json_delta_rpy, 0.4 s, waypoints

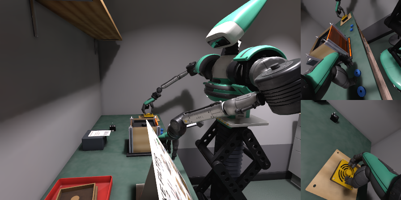R 390 -544 55, -3 0 -100, 100 3 -3, 35, tips 15 22 124, 23 72 125, 6 72 125, -10 40 66, -21 39 59. L 333 130 55, 0 0 -100, -26 96 0, 37, tips 15 -21 124, 24 -73 125, 6 -73 125, -10 -40 66, -21 -39 60. Base. Camera 479 788 450, -8 -98 -21, -100 8 0

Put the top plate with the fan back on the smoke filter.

{"right": {"position": {"x": 0.2, "y": -0.1, "z": -6.7}, "rotation": {"roll": -0.1, "pitch": -0.2, "yaw": -0.1}, "grip": 0.38, "thumb": {"thumb_x": 0.2, "thumb_y": 0.5, "thumb_z": 0.0}, "index": {"index_x": -0.1, "index_y": -0.2, "index_z": 0.0}, "middle": {"middle_x": 1.0, "middle_y": 0.7, "middle_z": 0.8}, "ring": {"ring_x": -0.1, "ring_y": -0.1, "ring_z": 0.0}, "little": {"little_x": 0.1, "little_y": 0.1, "little_z": 0.2}}, "left": {"position": {"x": -0.4, "y": 0.3, "z": 0.4}, "thumb": {"thumb_x": 0.1, "thumb_y": 0.2, "thumb_z": 0.0}, "index": {"index_x": 0.0, "index_y": -0.1, "index_z": 0.0}, "middle": {"middle_x": 0.0, "middle_y": -0.1, "middle_z": 0.0}, "ring": {"ring_x": -0.1, "ring_y": 0.1, "ring_z": 0.0}, "little": {"little_x": 0.3, "little_y": 0.0, "little_z": 0.0}}, "base": {"forward": 0.1, "left": -0.2, "turn_left": 0.0}}
